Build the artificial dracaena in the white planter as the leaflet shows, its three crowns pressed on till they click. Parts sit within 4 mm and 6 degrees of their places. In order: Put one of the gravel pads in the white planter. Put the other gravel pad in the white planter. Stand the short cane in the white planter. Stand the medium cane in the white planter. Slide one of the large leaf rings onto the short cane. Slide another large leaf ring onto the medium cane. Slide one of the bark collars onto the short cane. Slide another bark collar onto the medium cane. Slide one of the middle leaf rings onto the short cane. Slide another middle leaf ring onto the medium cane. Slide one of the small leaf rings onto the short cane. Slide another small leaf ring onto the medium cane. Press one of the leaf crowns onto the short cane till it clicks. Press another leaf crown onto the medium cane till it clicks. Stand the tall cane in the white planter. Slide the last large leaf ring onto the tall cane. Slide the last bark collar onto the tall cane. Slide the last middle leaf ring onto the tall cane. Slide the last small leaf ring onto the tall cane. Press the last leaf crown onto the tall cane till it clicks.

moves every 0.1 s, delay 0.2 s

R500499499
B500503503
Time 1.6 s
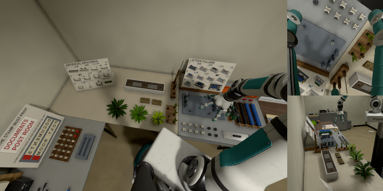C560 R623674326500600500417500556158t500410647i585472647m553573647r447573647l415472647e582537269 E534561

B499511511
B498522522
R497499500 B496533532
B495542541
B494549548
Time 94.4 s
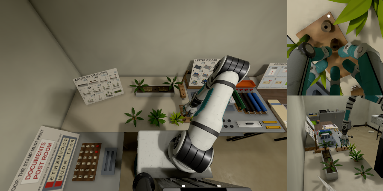C557 R605741359500600500491500600028t500478647i521493646m513518647r487517647l479493646e590580334 E500557

R499499501
hold
R499500499
hold
hold
R500504498
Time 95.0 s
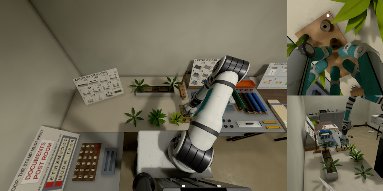C557 R604741359500600500491500600028t500478647i521493646m513518647r487517647l479493646e590580335 E500557

R500510498
R500513498500502500500
R501513498500503500500
R502513497
R502512498501499500500
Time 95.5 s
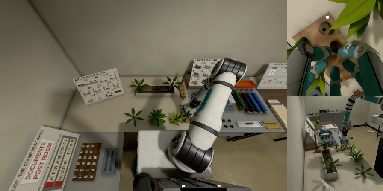C557 R605746359500600500493500600028t500478647i521493646m513518647r487517647l479493646e591585336 E500557

R500511498
R499510498500498500500
R499509498500497500500
R499508499500497500500
R500504499
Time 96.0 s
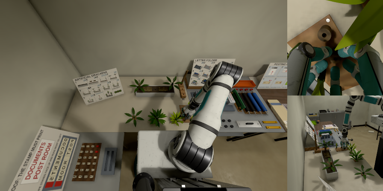C557 R605752358500600500491500600028t500478647i521493646m513518647r487517647l479493646e592590337 E500557

hold
R500499499
Rt500504500i498501500m498497500r502497500l503501500
Rt500506500i496501500m497496500r503496500l504501500
Rt500506500m497496500r503495500l504501500
Rt500505499i496501500m497496499r503495499l505502500
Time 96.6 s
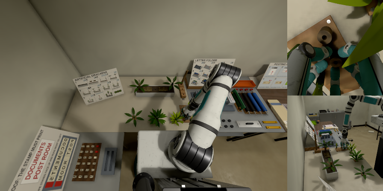C557 R605754358500600500489500599027t500479647i521493646m513517647r488517647l480493646e593592338 E500557

Rt500501499i496502500m499499499
Rt500502499i499500500m499498499r501499499l501500500
Rt500506498i495502497m496494497r504495497l504501497
Rt500510496i490503494m493489494r507491494l509503494
Rt500511494i487504492m491487492r509489492l512504493
